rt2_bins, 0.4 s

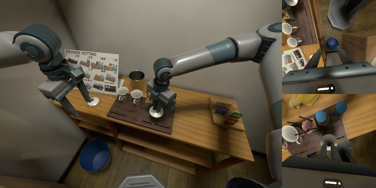R 481 -117 142, -1 -1 -100, -78 -63 1, 16. L 421 217 277, 0 0 -100, -93 36 0, 68. Base. Camera 135 -5 655, 67 -5 -74, -7 -100 0

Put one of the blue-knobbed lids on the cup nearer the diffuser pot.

0 163 185 150 128 128 128 232 128 129 128 128 128 128 120 128 128 128
